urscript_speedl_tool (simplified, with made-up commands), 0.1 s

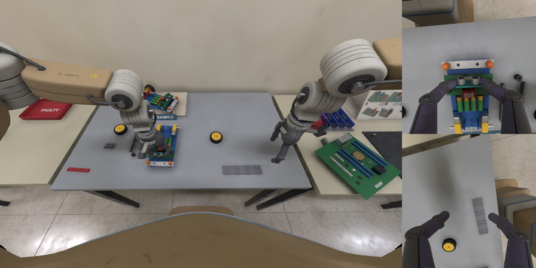R 266 438 246, 0 100 0, -25 0 -97, 75, tips 0 -46 146, 0 45 146. L -176 507 261, 0 100 -2, -100 0 3, 37, tips 0 26 145, 0 -27 146. Base. Head 0 54. Camera 1374, 0 81 58, 100 0 0

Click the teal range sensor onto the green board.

right: speedl(in_tool([0.000, 0.000, 0.000, 0.00, 0.00, 0.00]), a=5)
right: rq_move(104)
right: set_thumb([0.000, 0.000, 0.000])
right: set_index([0.000, 0.000, 0.000])
left: speedl(in_tool([0.000, -0.002, 0.019, 0.00, 0.02, 0.00]), a=5)
left: rq_move(210)
left: set_thumb([0.000, 0.000, 0.000])
left: set_index([0.000, 0.000, 0.000])
set_base([0.000, 0.000, 0.00])
set_head([0.00, 0.00])
